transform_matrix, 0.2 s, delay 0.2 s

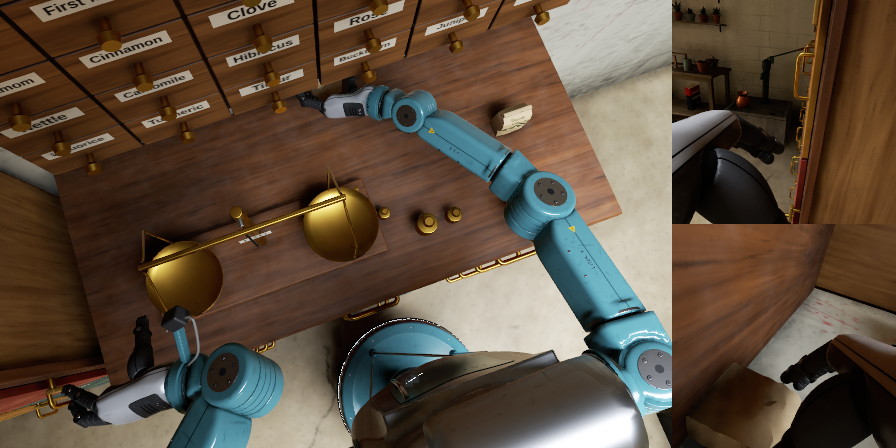R 764 6 64, 88 8 -46, -9 100 0, 94, tips 15 -9 124, 21 98 126, 4 103 125. L 352 443 392, 61 41 -68, 47 -88 -10, 96, tips 15 12 123, 21 -106 124, 4 -106 125. Camera 299 154 1081, 17 -6 -98, -34 -94 0
right matrix: -0.462 -0.095 0.882 0.764 -0.042 0.995 0.085 0.006 -0.886 0.002 -0.464 0.064; gripper: 0.094; thumb: 0.015 -0.009 0.124; index: 0.021 0.098 0.126; middle: 0.004 0.103 0.125
left matrix: 0.635 0.472 0.612 0.352 0.255 -0.876 0.410 0.443 0.729 -0.104 -0.676 0.392; gripper: 0.096; thumb: 0.015 0.012 0.123; index: 0.021 -0.106 0.124; middle: 0.004 -0.106 0.125

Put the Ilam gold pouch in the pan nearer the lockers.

right matrix: -0.456 -0.094 0.885 0.774 -0.046 0.996 0.082 0.007 -0.889 -0.004 -0.458 0.047; gripper: 0.095; thumb: 0.015 -0.008 0.125; index: 0.021 0.103 0.125; middle: 0.004 0.102 0.125
left matrix: 0.635 0.472 0.612 0.352 0.255 -0.876 0.410 0.443 0.729 -0.105 -0.676 0.392
